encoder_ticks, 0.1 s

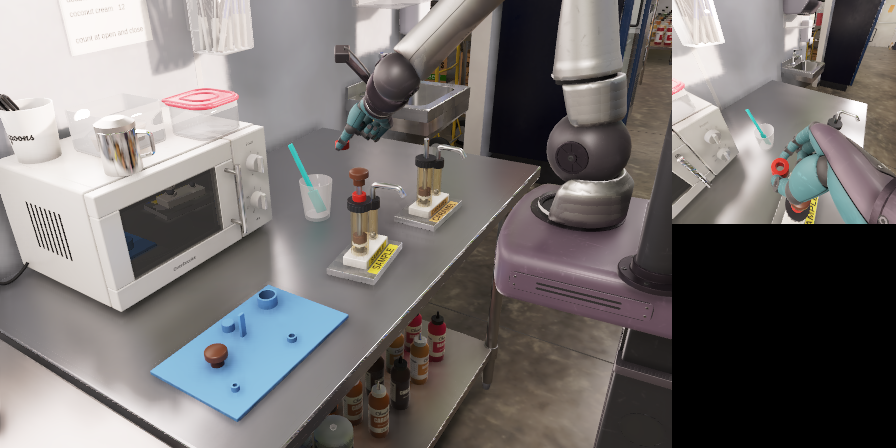R joints 15 11 23 127 93 -39 -11, 513 -56 285, 58 11 -81, 18 -98 0, 12, tips 15 29 124, 15 67 125, 6 44 65, -10 42 58, -22 41 52. Torso joints 812. Base. Camera -24 889 660, 45 -76 -46, -87 -50 -3
2224,2177,2310,3491,3110,1610,1928,12,15,29,124,15,67,125,6,44,65,-10,42,58,-22,41,52,812,0,0,2048

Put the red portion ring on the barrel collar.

2288,2161,2252,3507,3095,1644,1928,0,15,36,123,15,59,123,6,44,65,-10,41,58,-21,41,53,812,0,0,2048
